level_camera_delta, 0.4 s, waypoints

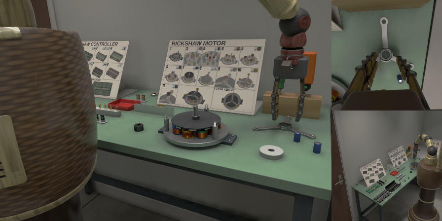R 369 308 816, 1 100 0, 87 -1 -50, 52. Base. Camera 361, -2 32 95, 100 5 0

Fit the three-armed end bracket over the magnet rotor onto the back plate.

R500513505 B500500500
